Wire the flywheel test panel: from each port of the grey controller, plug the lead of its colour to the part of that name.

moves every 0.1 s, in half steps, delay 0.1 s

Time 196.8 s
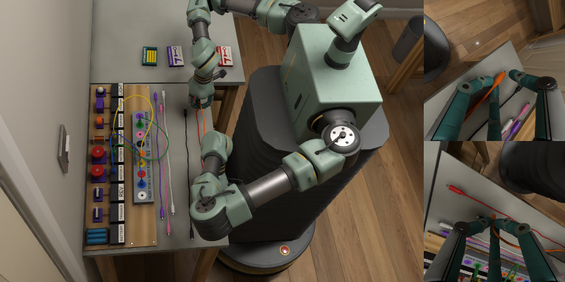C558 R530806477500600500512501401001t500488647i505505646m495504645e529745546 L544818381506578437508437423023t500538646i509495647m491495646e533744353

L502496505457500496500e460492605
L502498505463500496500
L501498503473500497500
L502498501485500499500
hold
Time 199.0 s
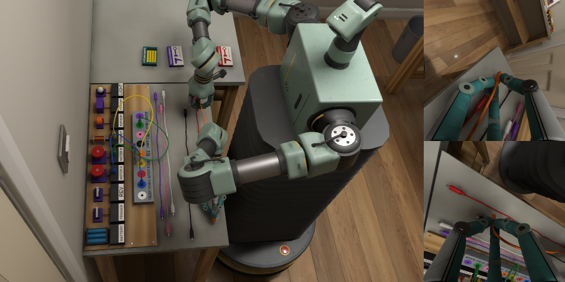C558 R530806477500600500512500401001t500488647i505505646m495504645e529745546 L544817382508561421506421439005t500518649i506495646m495495646e527743370

Lt500488495i499504498m500503498
Lt500496498i501501500m499501500
R503498497 L502494501504500499500t500494497i494504497m506504497
R503498492 L501488504508500501500t500489494i488508492m513508492
R503498484 L499478508518500502500t500486493i484510489m516510489
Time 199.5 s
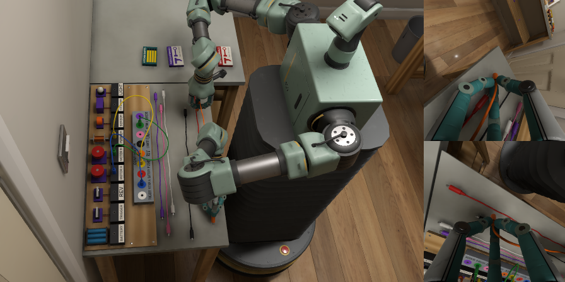C558 R530807476500600500512500401001t500488647i505505646m495504645e529745546 L544817382508563423506422437001t500513647i505496646m495496645e527743369

R504496476 L500470513527500503500t500485492i486510490m514509490
R506496470 L499466515537500504500
R507496468 L497468514543500504500
R505498472 L494472513545500505500
R505498479 L494478511547500505500
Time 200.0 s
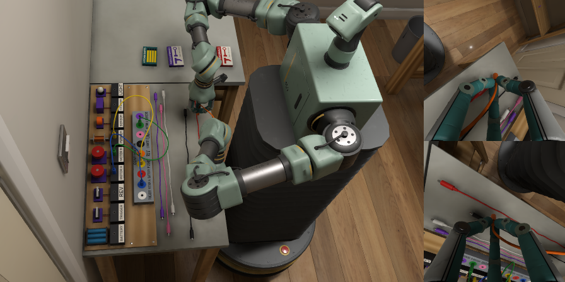C558 R531806470500600501511501401001t500488647i505505646m495504645e526746540 L543811386505584445508445417001t500512647i505496645m495496645e530738355

L494482513547500505500
L494484513547500505500
R503498499 L492484512547500505500
L492484510547500505500
L492486510545500505500
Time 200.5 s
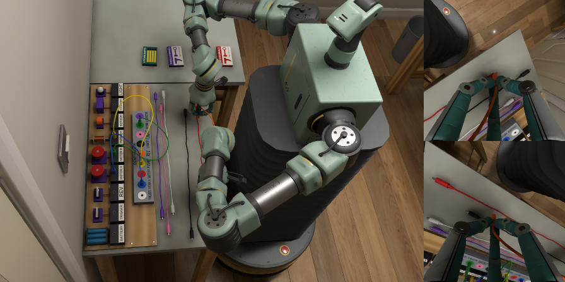C558 R531806469500600500512500401001t500488647i505505646m495504645e525747539 L540808390502598479509479403001t500512647i505496645m495496645e542739335

L495486509541500503500
L495488509533500503500
L496490505525500502500
L499494504
L501496503506500500500
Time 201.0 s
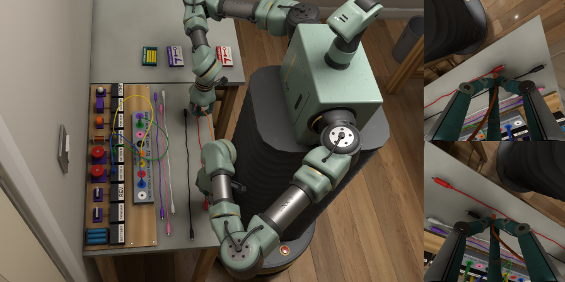C558 R531806469500600500512501401001t500488647i505505646m495504645e525747539 L539806392500600499510499400001t500512647i505496645m495496645e553742324

L501498503502500501500
hold
hold
hold
R500488494498504499500 L499492502501502498500
R496476486498508499500 L491482501501504496500
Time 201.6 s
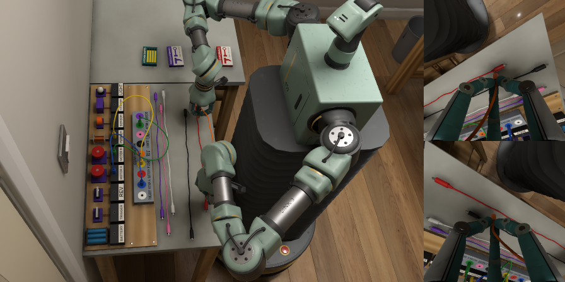C558 R531806469500600500511500401001t500488647i505505646m495504645e525747538 L539806392501600500509500400001t500512647i505496645m495496645e554742323

R488456473499516497500 L474460502501510496500
R484438461501524496500 L459440503499518497500
R478420448499534496500 L444418504500524500500e470432513
R476408441499538496500 L434402503499528502500
R473402436499542496500 L425392502499530504500
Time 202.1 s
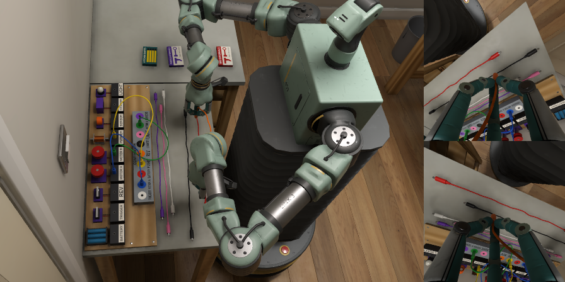C558 R527793460502600499491500400001t500488647i505505646m495504645e519741529 L529793392502600500496500400001t500512647i505496645m495496645e549731325

R474402434502540494500 L425388504499532504500
R476414435502538494500 L425388504499534502500
R475432437502534494500 L425390504499534502500
R475470437501528496500 L422392505497534501500
R475506438501520498500 L420398504497534501500
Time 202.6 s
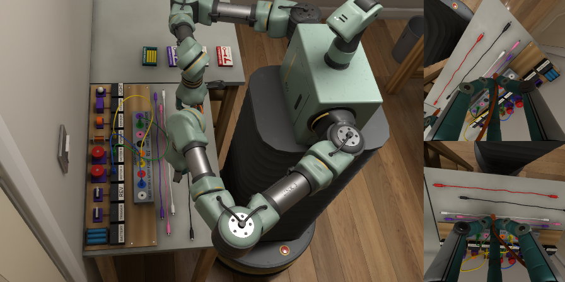C558 R521776445507600500464502407000t500488647i505505646m496504645e513732514 L512769393500600499470499404001t500512647i505496645m495496645e544713331

R477540444 L416414505497536501500
R480556453 L410434505499538502500
R487552464497502501500 L405458506498540506500
R491538476 L401476504497542509500
R498520489 L403490505493542514500
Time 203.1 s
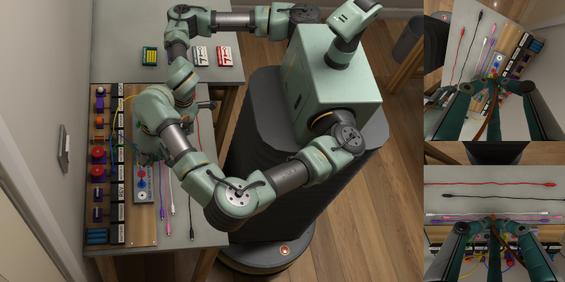C558 R516786434507600499459502409000t500488647i505505646m496504645e513739504 L489755393497600498441496419001t500512647i505496645m495496645e538701341

L405496506492542516500
L410504505492540516500
L416512505494536513500
L433532505496530507500
L453554503497522501500
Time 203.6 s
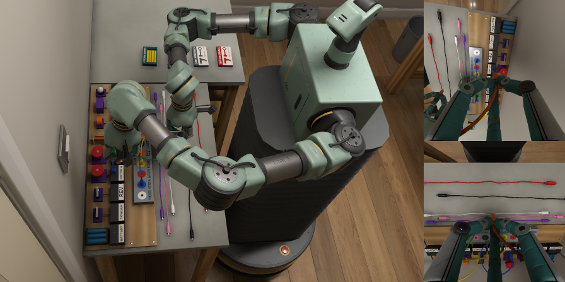C558 R516787434507600499459502409000t500488647i505505646m496504645e513739504 L471758394487599495423487437001t500512647i505496645m495496645e532701352

L474580502499512496500
L489596501501504492500
L499604502501500490500
L502606501501500490500
L504604501501500490500
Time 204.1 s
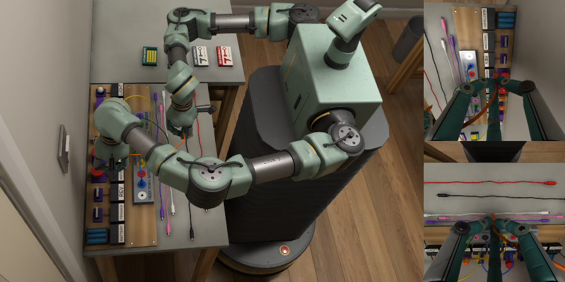C558 R516787434507600499459502409000t500488647i505505646m496504645e513739504 L467779395494600496419493441001t500512647i505496645m495496645e529714356

L502598501499500489500
L502578501501500492500
L502558501500500494500
L504532501
hold
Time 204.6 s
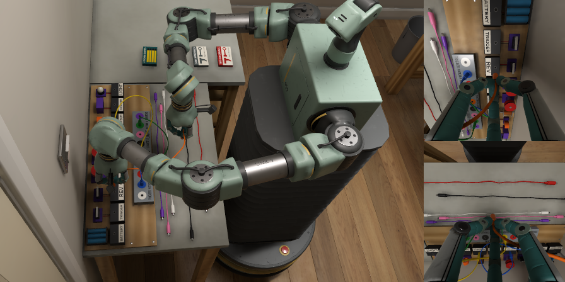C558 R516787434507600499459502409000t500488647i505505646m496504645e513739504 L467796394500600497419498441001t500512647i505496645m495496645e527725360

hold
hold
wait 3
L502508501502500501500
L502518501503500503500
L502532501
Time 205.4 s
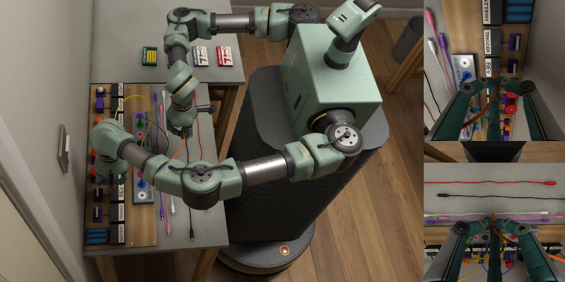C558 R516787434507600499459502409000t500488647i505505646m496504645e513739504 L467797395500600497419498441001t500512647i505496645m495496645e527726360

L500534500503500503500
L502532501
L502526501
L504518501
L504514501
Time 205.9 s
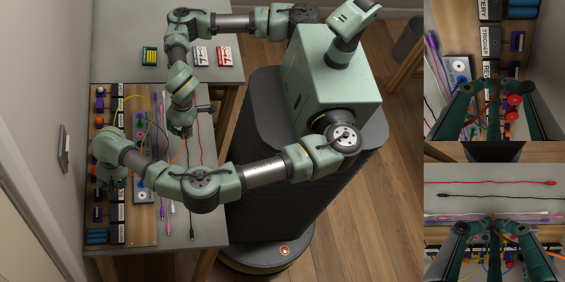C558 R516787434507600499459502409000t500488647i505505646m496504645e513739504 L466805394498600499419498441001t500512647i505496645m495496645e527731360

L504514501
L502516501
L504520501
L504524499500500500500
L503528499
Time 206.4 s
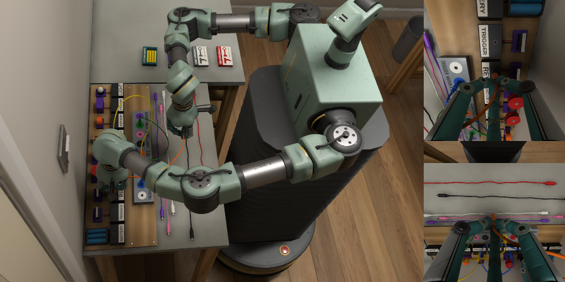C558 R516787434507600499459501409000t500488647i505505646m496504645e513739504 L466807395498600499419498441001t500512647i505495645m495496645e527733361

L503530499
L503526499
L504516499
L504510499
L504504499
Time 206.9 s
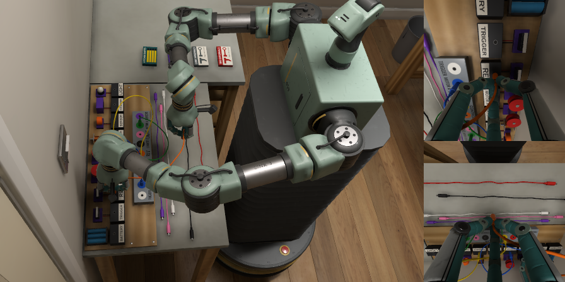C558 R516787434507600499459502409000t500488647i505505646m496504645e513739504 L466808395498600499419498441001t500512646i505495645m496495645e527733361

hold
hold
R502496501 L504504499
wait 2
Lt500502499i503499500m497499500
Lt500505499i504498500m496498500
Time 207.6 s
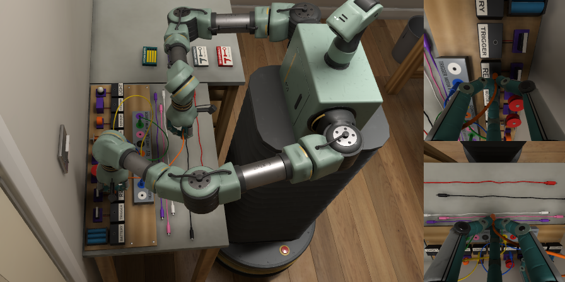C558 R516787434507600499459502409000t500488647i505505646m496504645e513739504 L466808395498600499419498441001t500512646i505495645m495495645e527733361

hold
Lt500505499i504498500m496498500
Lt500505499i504498500m496498500
Lt500506499i504498500m496498500
Lt500508501i504498500m496498500
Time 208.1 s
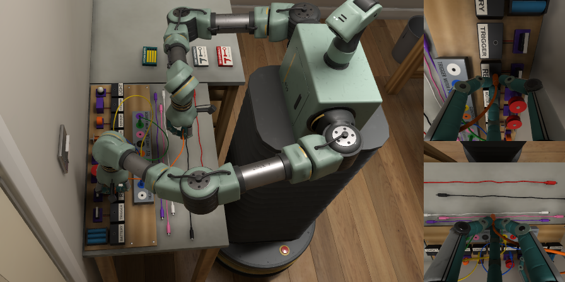C558 R516787434507600499459502409000t500488647i505505646m496504645e513739504 L466809395498600499419498441015t500521645i511492645m490492645e528734361

Lt500510502i504499500m496499500
Lt500510502i504499500m495499500
Lt500510501i505498500m495498500
Lt500508500i505498500m495498500
Li506497501m494497501
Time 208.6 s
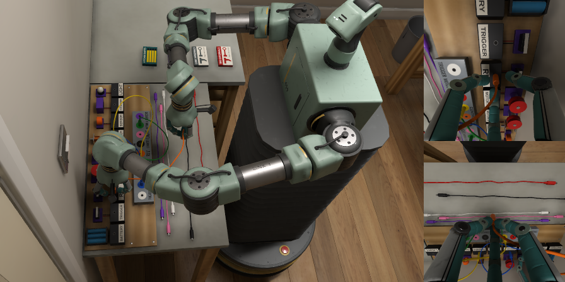C558 R516787434507600499459502409000t500488647i505505646m496504645e513739504 L466809395498600499419498441032t500534647i516490645m484490645e528734361

Lt500502500i506497501m494497501
Li506497501m494497501
Li506497501m494497501
Li506497501m494496501
L504496501i506497501m494496501
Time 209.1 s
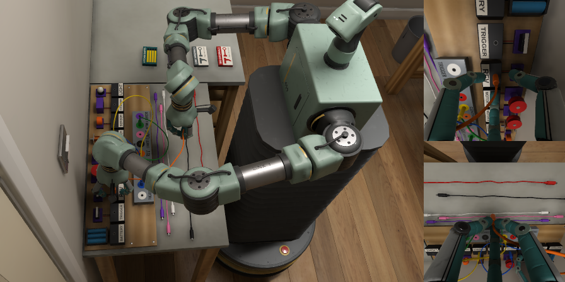C558 R516787434507600499459502409000t500488647i505505646m496504645e513739504 L466809395498600499419498441048t500538647i526485646m474485646e528734361

Li506497500m494496500
Li506497500m494497500
Li506497500m494497500
Li505497500m495497500
Lm497498500
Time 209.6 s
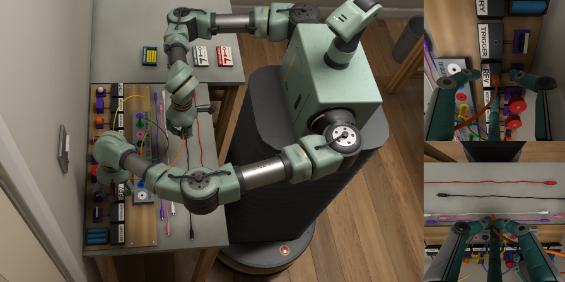C558 R516787434507600499459502409000t500488647i505505646m496504645e513739504 L466809395498600499419498441060t500538647i533481647m467481646e528733360

L502494501
L502490501
L503486499
L503484499
L501484496
